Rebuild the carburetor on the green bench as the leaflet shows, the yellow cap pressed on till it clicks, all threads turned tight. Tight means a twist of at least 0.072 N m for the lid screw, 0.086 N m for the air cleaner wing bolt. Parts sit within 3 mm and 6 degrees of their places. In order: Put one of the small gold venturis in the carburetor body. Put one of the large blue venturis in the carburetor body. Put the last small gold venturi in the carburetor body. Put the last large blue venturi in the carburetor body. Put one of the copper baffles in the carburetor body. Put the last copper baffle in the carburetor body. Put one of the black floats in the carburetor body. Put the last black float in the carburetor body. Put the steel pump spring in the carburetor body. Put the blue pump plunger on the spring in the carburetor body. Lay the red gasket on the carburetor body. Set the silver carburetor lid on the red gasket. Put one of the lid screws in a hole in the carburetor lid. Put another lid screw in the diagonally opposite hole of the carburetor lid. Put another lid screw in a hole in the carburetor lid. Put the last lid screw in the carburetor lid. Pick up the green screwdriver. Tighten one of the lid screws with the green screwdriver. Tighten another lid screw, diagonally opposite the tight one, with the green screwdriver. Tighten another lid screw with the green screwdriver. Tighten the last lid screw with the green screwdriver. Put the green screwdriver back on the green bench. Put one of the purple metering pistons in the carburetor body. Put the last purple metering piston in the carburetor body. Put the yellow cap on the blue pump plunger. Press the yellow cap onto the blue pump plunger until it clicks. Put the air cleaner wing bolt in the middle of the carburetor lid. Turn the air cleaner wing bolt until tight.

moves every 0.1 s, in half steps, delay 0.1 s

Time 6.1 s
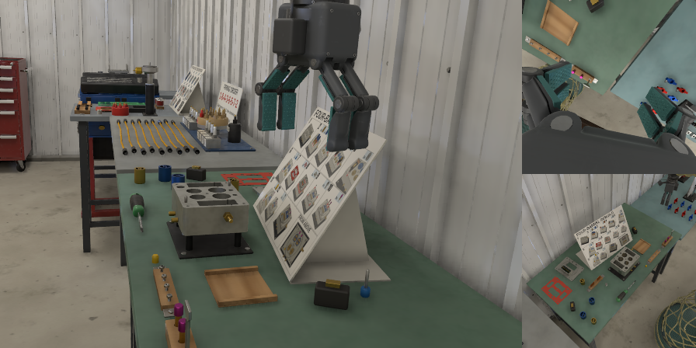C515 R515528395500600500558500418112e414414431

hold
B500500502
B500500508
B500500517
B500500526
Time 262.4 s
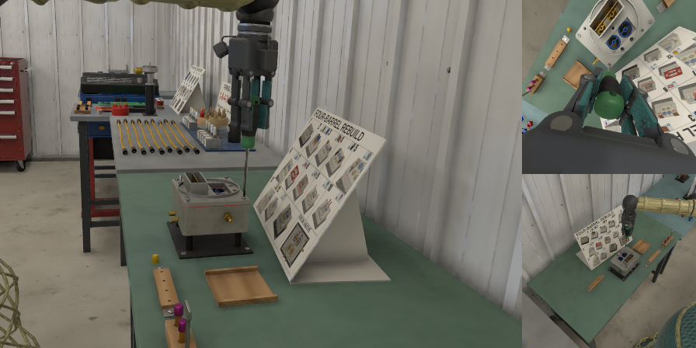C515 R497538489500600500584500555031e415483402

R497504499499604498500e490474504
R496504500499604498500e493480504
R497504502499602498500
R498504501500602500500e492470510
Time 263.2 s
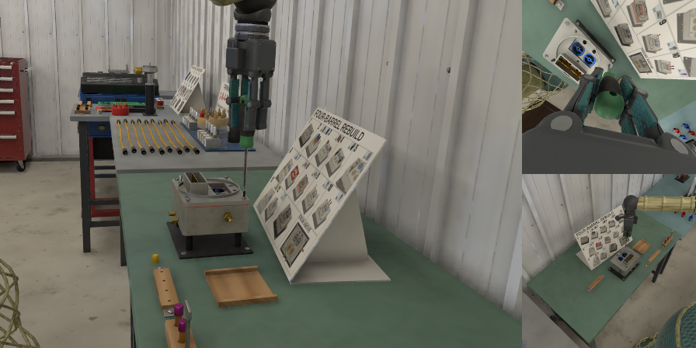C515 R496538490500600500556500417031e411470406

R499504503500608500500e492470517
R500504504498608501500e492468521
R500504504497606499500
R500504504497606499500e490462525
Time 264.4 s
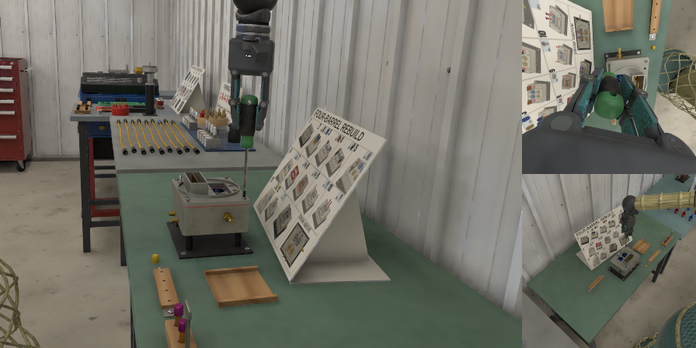C515 R496538491500600501405500530031e402444426

R500502500498554501500
R499502503
hold
hold
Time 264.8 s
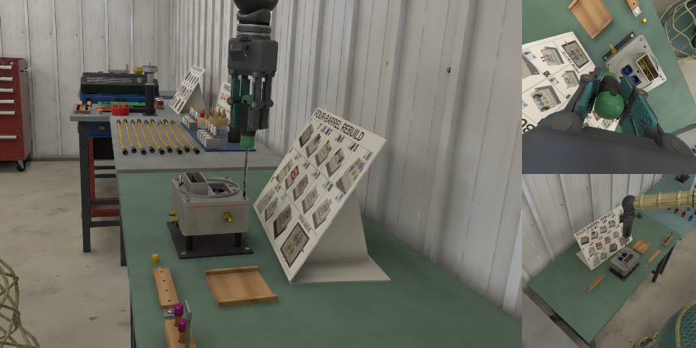C515 R496537491500600500421500561031e401442429

R498498501500494500500
R499496503500480500500
R498494501501442502500e511522472
R498496501501406502500e516538454
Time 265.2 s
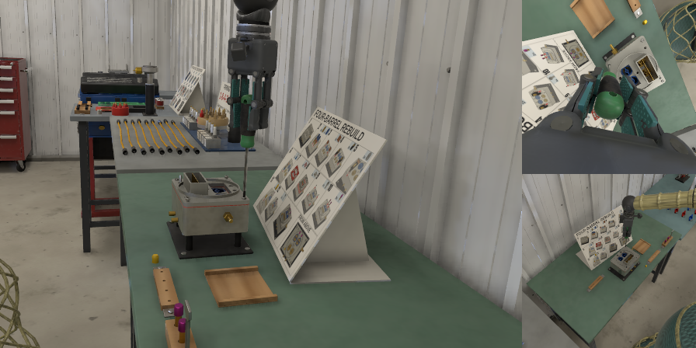C515 R496537491500600500414500551031e402443427

R499500498501390502500e517544452
R497500499501386502500e516546454
R497498502500388500500
R497500499500390500500e513542464
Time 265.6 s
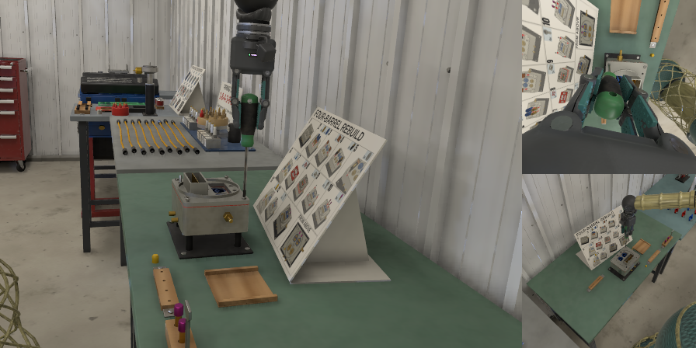C515 R496537491500600500404500472031e405452418

R497500499501390502500
R498500497501392502500e515544467
R499500498501392502500
R499500498501392502500e512540474
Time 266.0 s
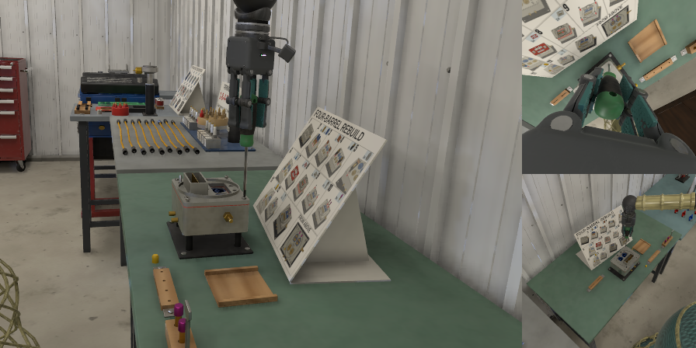C515 R495537490500600500455500411031e408462411

R499500498503392501500
R501500497502394499500e511538479
R501500497500396500500
R502500499500396500500e512536485
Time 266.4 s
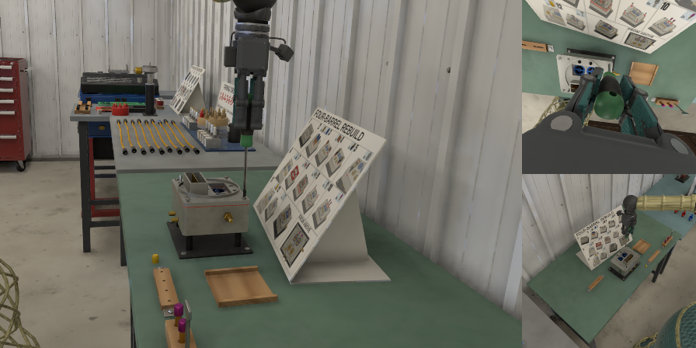C515 R495537490500600500533500406031e411470406

R501500502500396500500
R502500499500396500500e511534488
R502500499500396500500
R503500501501396502500e509530492
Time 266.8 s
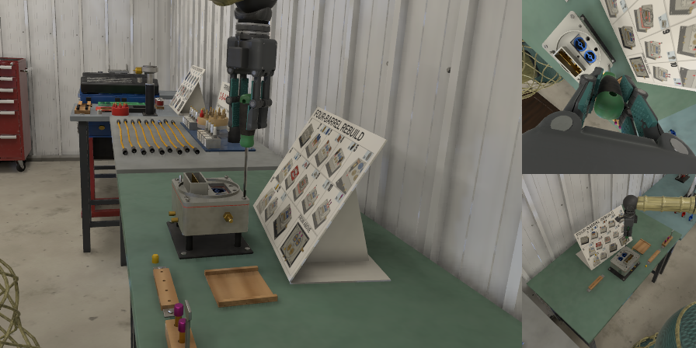C515 R496537489500600500590500457031e413477404

R501498502501396502500e509532492
R503500501502396499500
R503500501502396499500e508526495
R501500502500396500500e508528495
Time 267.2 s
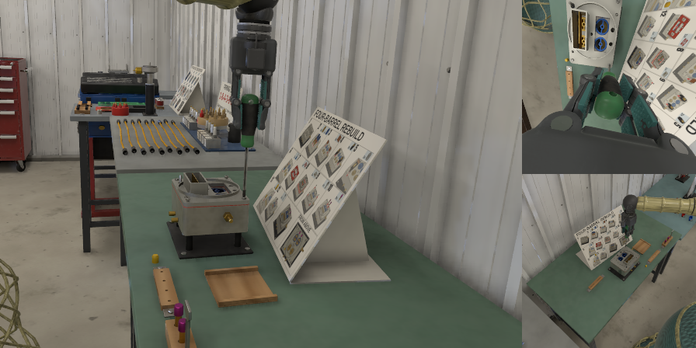C515 R496537489500600500594500533031e415483402

R502502503500396500500e511528498
R502502503500420500500
R499506503500462500500
R498506501500514500500e499502498
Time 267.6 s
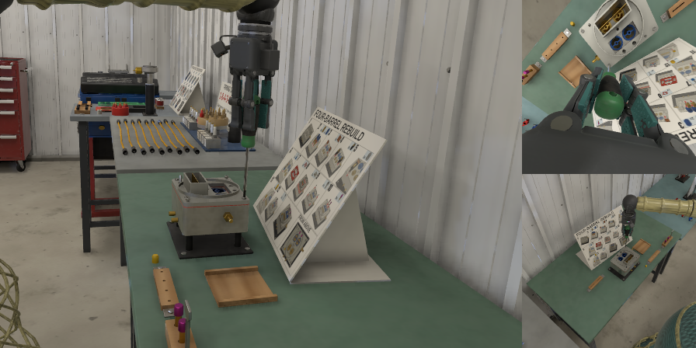C515 R497538490500600500555500583031e416487402

R497504499500564500500
R499504498500596500500e493482500
R499504498500606500500
R498504501500606500500e493478504
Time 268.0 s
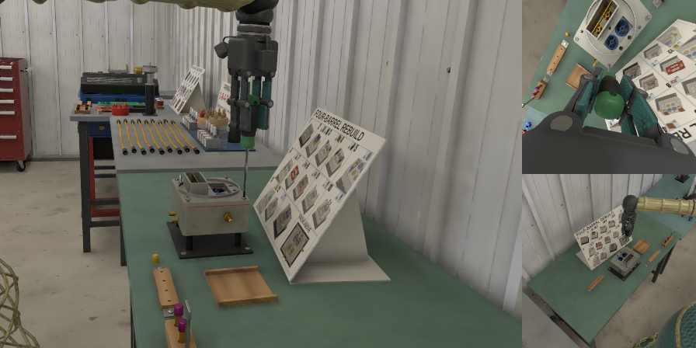C515 R496538489500600500588500547031e415483402

R498504501500606500500
R498504501500604500500e492476505
R498504501500606500500e492476505
R497504502497606499500e495474510
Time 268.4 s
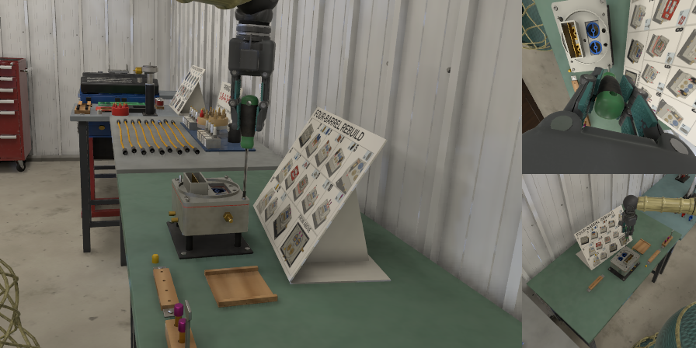C515 R496538489500600501596500470031e413477404

R497504502498606501500
R497504502500606500500e491468513
R497504502500604500500
R499504503498604501500e492468517
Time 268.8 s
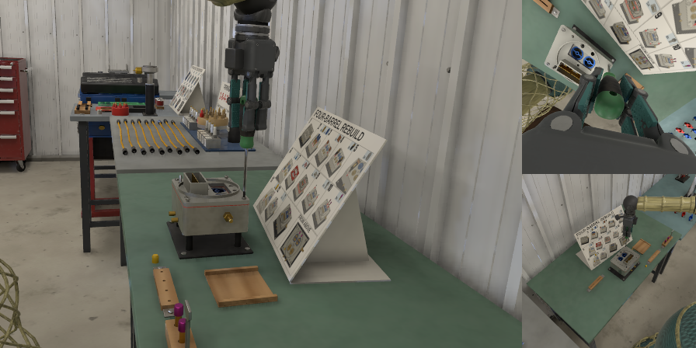C515 R495538490501600500546500411031e411470406

R500504504498606501500
R500504504498606501500e492468521
R498504504500606500500
R499504503500584500500e492474517
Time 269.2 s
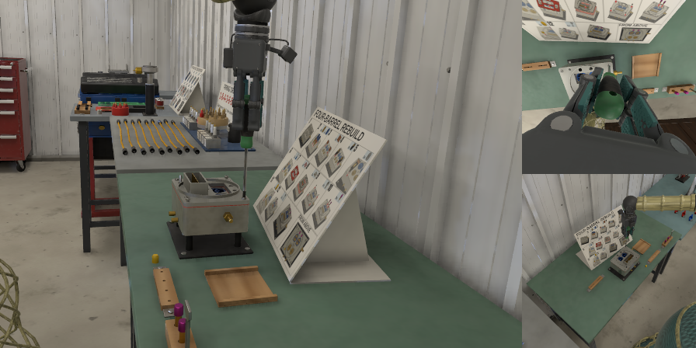C515 R496538490500600500471500404031e408462410

R501504502500542500500
R500504500499514503500
R500504500
hold
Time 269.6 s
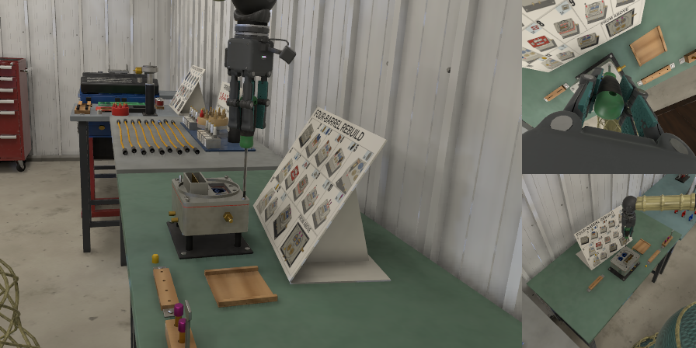C515 R496538491500600500446500416031e408461411

R498502501500500500500
R499498498500494500500
R499486503500484500500
R498468508500474500500
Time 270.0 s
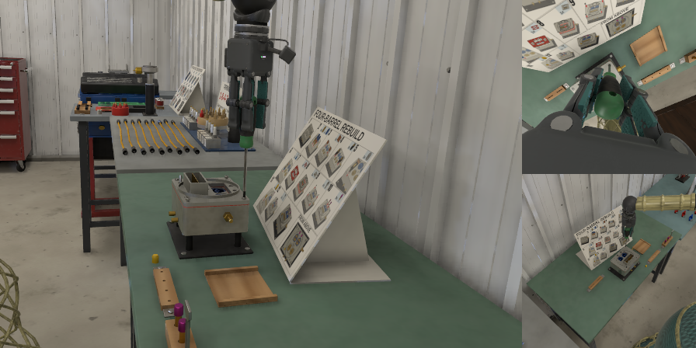C515 R495538490500600500448500414031e408461411

R495460515500454500500e504502502
R492468521500426500500e511516498
R492480524500406500500e515524498
R493488526501400502500e516528499
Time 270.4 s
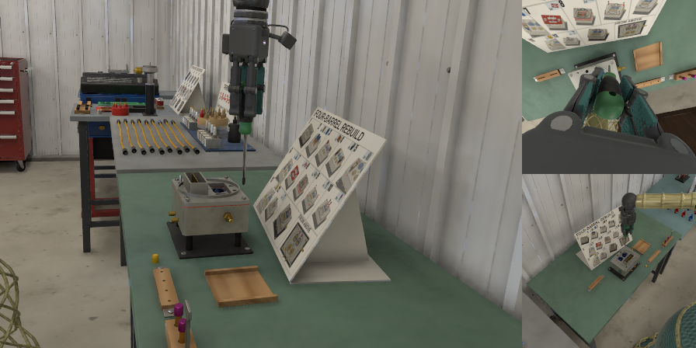C515 R494531494500600500490500401031e409463411

R494488528501398502500e517528501
R492490529500398500500e518528503
R491492527500398500500e518526503
R491494527500396500500e517528504
